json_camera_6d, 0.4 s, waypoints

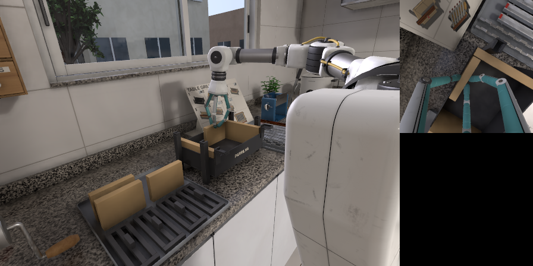R 72 -35 929, -2 91 42, 70 31 -64, 17, tips 0 -21 199, 11 7 197, -9 7 197. Base. Camera 421, -7 -93 -35
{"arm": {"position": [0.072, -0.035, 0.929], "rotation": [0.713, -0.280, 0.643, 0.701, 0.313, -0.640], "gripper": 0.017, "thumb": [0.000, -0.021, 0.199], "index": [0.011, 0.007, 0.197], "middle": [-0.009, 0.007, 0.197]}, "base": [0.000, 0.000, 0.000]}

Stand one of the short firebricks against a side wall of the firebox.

{"arm": {"position": [0.072, -0.034, 0.930], "rotation": [0.713, -0.280, 0.643, 0.701, 0.316, -0.639], "gripper": 0.023, "thumb": [0.000, -0.023, 0.199], "index": [0.013, 0.008, 0.197], "middle": [-0.012, 0.008, 0.197]}, "base": [0.000, 0.000, 0.000]}
